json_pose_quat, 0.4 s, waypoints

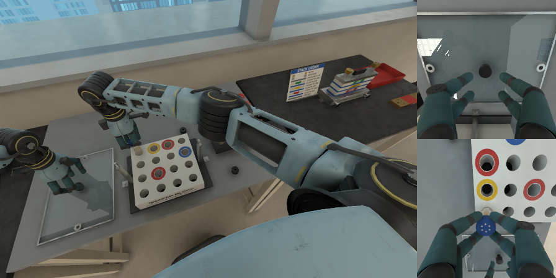R 545 52 129, 0 -1 -100, -99 13 0, 11, tips 19 -14 130, 19 13 130, -19 12 130, -19 -14 130. L 524 271 67, 0 0 -100, 99 -15 0, 43, tips 19 29 131, 19 -30 131, -19 -30 131, -19 30 131. Base. Camera 121 -31 609, 53 -27 -81, -45 -89 0
{"right": {"position": [0.545, 0.052, 0.129], "rotation": [0.002, 0.660, -0.751, 0.003], "gripper": 0.011, "thumb": [0.019, -0.014, 0.130], "index": [0.019, 0.013, 0.130], "middle": [-0.019, 0.012, 0.130], "ring": [-0.019, -0.014, 0.130]}, "left": {"position": [0.524, 0.271, 0.067], "rotation": [0.001, 0.757, 0.654, -0.001], "gripper": 0.043, "thumb": [0.019, 0.029, 0.131], "index": [0.019, -0.030, 0.131], "middle": [-0.019, -0.030, 0.131], "ring": [-0.019, 0.030, 0.131]}, "base": [0.000, 0.000, 0.000]}

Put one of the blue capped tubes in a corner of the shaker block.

{"right": {"position": [0.537, -0.007, 0.161], "rotation": [0.001, 0.660, -0.751, 0.003], "gripper": 0.035, "thumb": [0.019, -0.025, 0.131], "index": [0.019, 0.025, 0.131], "middle": [-0.019, 0.025, 0.131], "ring": [-0.019, -0.025, 0.131]}, "left": {"position": [0.524, 0.271, 0.068], "rotation": [0.000, 0.757, 0.653, -0.004], "thumb": [0.019, 0.030, 0.131], "index": [0.019, -0.029, 0.132], "middle": [-0.019, -0.029, 0.132], "ring": [-0.019, 0.029, 0.132]}}
